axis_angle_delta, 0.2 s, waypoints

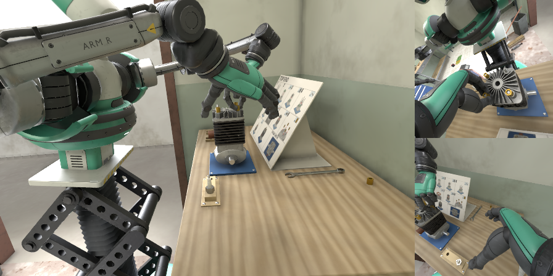R 420 -205 251, -8 57 -82, 99 15 0, 96, tips 15 -17 120, 21 111 121, 4 111 122, -13 112 119, -28 109 99. L 451 66 210, 0 -1 -100, 93 37 -1, 6, tips 18 -36 124, 23 -56 124, 7 -58 125, -10 -43 56, -22 -42 51. Base. Camera 373 -680 347, -4 95 -30, 100 1 -9

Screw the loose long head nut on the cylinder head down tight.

right position: 0.0 0.0 0.0; thumb: 0.0 0.0 0.0; index: 0.0 0.1 -0.1; middle: 0.0 -0.1 0.1; little: 0.0 0.0 0.1
left position: -0.1 -0.3 0.0; rotation: 0.12 0.03 -0.99 0.3; gripper: 0.8; thumb: 0.0 0.1 0.0; index: 0.0 -0.2 0.0; middle: 0.0 -0.1 -0.1; ring: 0.0 0.0 0.0; little: 0.1 0.1 0.0
base: 0.0 0.0 0.0
